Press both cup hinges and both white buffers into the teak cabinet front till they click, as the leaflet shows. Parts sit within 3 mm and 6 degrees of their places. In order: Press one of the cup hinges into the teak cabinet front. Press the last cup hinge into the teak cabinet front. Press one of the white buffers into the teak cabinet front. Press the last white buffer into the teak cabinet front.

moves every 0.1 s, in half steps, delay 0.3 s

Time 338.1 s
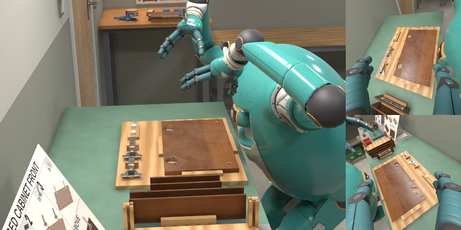C521 R506624720472561426412513545126t500425646i512574647m488574647e532648807 L525628637460569560591529528126t500575645i512426647m488426647e583607538

hold
B498498500
B492491500
B484483500
B477476500
B474472500
B473470501
B475472501
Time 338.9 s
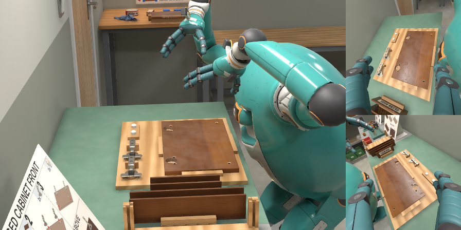C521 R509624725472561426412513545126t500425646i512574647m488574647e534648811 L528629642460569561591529528126t500575645i512426647m488426647e585607542

B479478500
B486485500
B493493500
hold
hold
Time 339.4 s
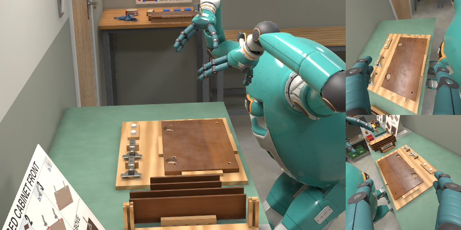C521 R520624743472561426411513545126t500425646i512574647m488574647e544648828 L539628660459569560591529528126t500575645i512426647m488426647e596607559

hold
hold
hold
hold
hold
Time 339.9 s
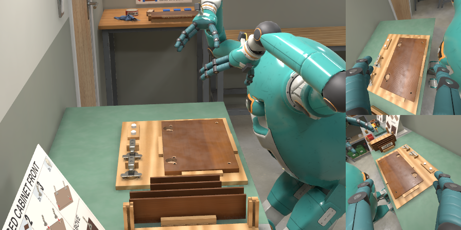C521 R520624743472561426411513545126t500425646i512574647m488574647e546648830 L539628660459569560591529529126t500575645i512426647m488426647e597607561

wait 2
L496500496
L492500492500498500500
L490498490
L489498487502496500500
L487498485502496500500
L485498483500496500500
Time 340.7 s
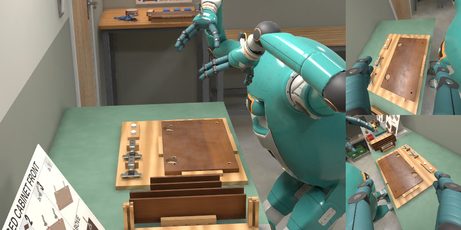C521 R520624744472561426411513545126t500425646i512574647m488574647e546648830 L538628659459569560591529529126t500575645i512426647m488426647e598608561

L483498479500494500500
L481500477502494500500e502518492
L479500475504494500500e500522492
L475498473504494500500e500522492
L475500471504496500500e500522494
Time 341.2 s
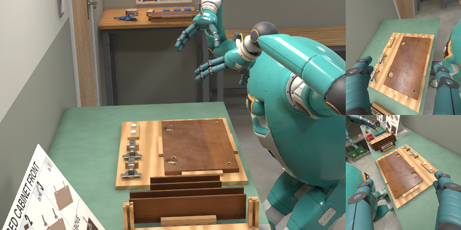C521 R520624744472561426411513545126t500425646i512574647m488574647e546648830 L535628655457568559590529533126t500575645i512426647m488426647e599609560

L475502471502496500500e496522494
L473504473504496498500e494522494
L471506473504496498500e490524494
L473508475504498498500e488526493
L473508477504498498500e486526493
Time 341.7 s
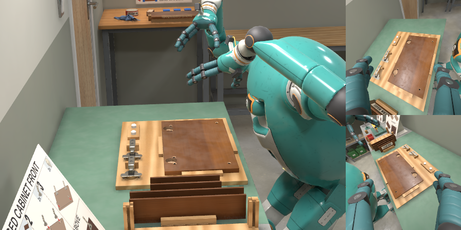C521 R520624744472561426411513545126t500425646i512574647m488574647e546648830 L528628647454566560588527538126t500575645i512426647m488426647e598617558

L473512479504500496500e480526495
L471514483504502496500e476526495
L471518487502502494500e472522497
L470518491502504494500e468520499
L472520495500506494500e468522497
